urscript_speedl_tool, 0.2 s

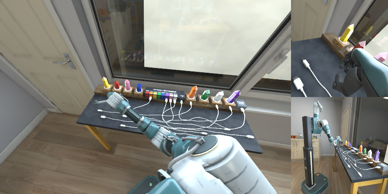R -251 601 477, -22 97 12, -30 -18 94, 7, tips 18 31 106, 18 62 108, 6 43 74, -10 40 65, -22 39 59. Base. Head -35 48. Camera 694, 0 75 67, 100 0 0

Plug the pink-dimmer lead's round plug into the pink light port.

speedl(in_tool([0.210, 0.051, 0.065, 0.04, 0.29, 0.60]), a=5)
rq_move(231)
set_thumb([0.000, 0.000, 0.000])
set_index([0.000, 0.000, 0.000])
set_middle([0.000, 0.000, 0.000])
set_ring([0.000, 0.000, 0.000])
set_little([0.000, 0.000, 0.000])
set_base([0.000, 0.000, 0.00])
set_head([0.00, 0.00])
